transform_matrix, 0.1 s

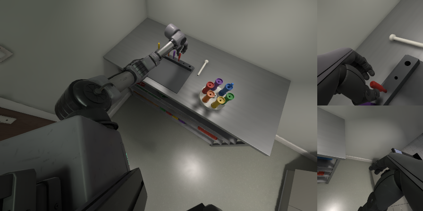R 486 -386 1225, 0 0 -100, 100 0 0, 96, tips 15 -12 123, 26 105 124, 5 106 125, -16 106 122, -40 102 103. L 588 628 977, -1 0 -100, -96 -28 0, 29, tips 15 -25 125, 22 -69 125, 5 -69 125, -11 -40 66, -27 -38 60. Base. Head 69 69. Camera 180 52 1613, 13 34 -93, 93 -36 0
right matrix: 0.000 1.000 0.000 0.486 1.000 0.000 0.000 -0.386 0.000 0.000 -1.000 1.225; gripper: 0.096; thumb: 0.015 -0.012 0.123; index: 0.026 0.105 0.124; middle: 0.005 0.106 0.125; ring: -0.016 0.106 0.122; little: -0.040 0.102 0.103
left matrix: 0.281 -0.960 -0.005 0.588 -0.960 -0.282 0.004 0.628 -0.006 0.004 -1.000 0.977; gripper: 0.029; thumb: 0.015 -0.025 0.125; index: 0.022 -0.069 0.125; middle: 0.005 -0.069 0.125; ring: -0.011 -0.040 0.066; little: -0.027 -0.038 0.060
base: 0.000 0.000 0.000
head: 1.199 1.199

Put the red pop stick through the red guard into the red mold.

left matrix: 0.282 -0.959 0.003 0.588 -0.959 -0.282 0.002 0.628 -0.001 -0.003 -1.000 0.965; gripper: 0.020; thumb: 0.015 -0.030 0.125; index: 0.022 -0.065 0.125; middle: 0.005 -0.064 0.125; ring: -0.012 -0.041 0.065; little: -0.027 -0.038 0.059
